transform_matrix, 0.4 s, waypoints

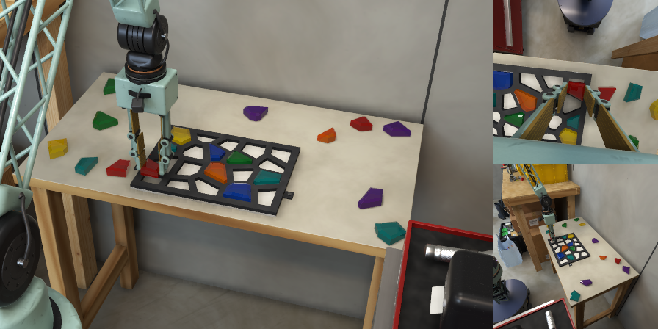R 657 -13 913, 1 0 -100, 3 100 0, 45. Camera -609 -572 1935, 77 20 -60, 27 -96 2
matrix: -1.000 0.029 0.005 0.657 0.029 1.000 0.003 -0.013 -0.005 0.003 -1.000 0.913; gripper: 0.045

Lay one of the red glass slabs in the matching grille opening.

matrix: -1.000 -0.006 -0.002 0.654 -0.006 1.000 -0.002 -0.013 0.002 -0.002 -1.000 0.908; gripper: 0.031
